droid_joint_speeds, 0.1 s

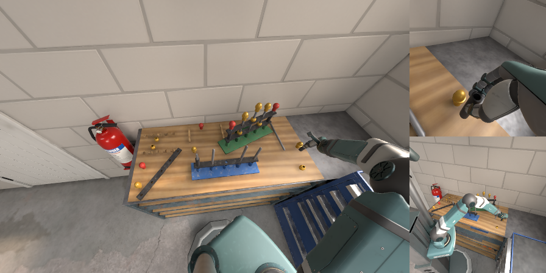R joints -16 43 94 1 32, 694 214 104, 6 35 -94, 99 -15 1, 12, tips 16 34 124, 24 61 125, 6 61 125. Torso joints 651. Base. Head 53 54. Camera -16 231 763, 35 47 -81, 80 -60 0

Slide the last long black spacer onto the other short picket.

[-0.19, -0.56, 0.53, 0.02, 0.00, 1.00, 0.002, 0.028, -0.011, 0.000, 0.000, 0.000, 0.000, 0.000, 0.000, 0.000, 0.000, 0.000, 0.00, 0.00, 0.00]
